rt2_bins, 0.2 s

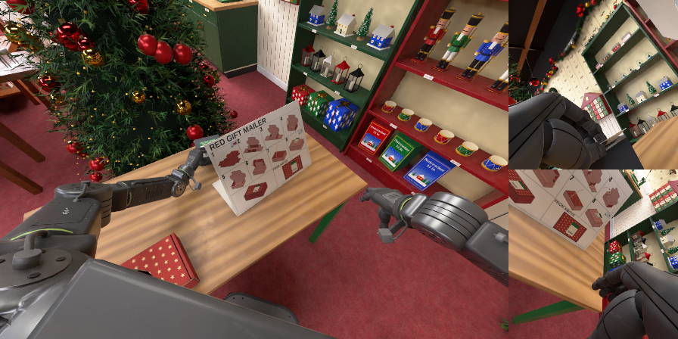R 420 -227 218, 6 -19 -98, 91 41 -2, 79, tips 13 -6 104, 18 85 105, 3 85 105, -11 85 102, -23 85 87. L 610 343 84, 77 -31 -56, -60 -5 -80, 0, tips 13 -36 103, 20 -45 105, 5 -47 105, -9 -35 47, -18 -35 43. Base. Head 15 52. Camera 125 19 683, 60 16 -78, 26 -97 0

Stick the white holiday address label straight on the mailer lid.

0 128 128 128 128 128 128 3 128 128 128 128 128 128 128 128 128 128 128 128 128 128 128 124 126 131 128 128 128 255 127 128 128 128 128 128 128 128 128 128 128 128 128 128 128 128 128 128 128 128
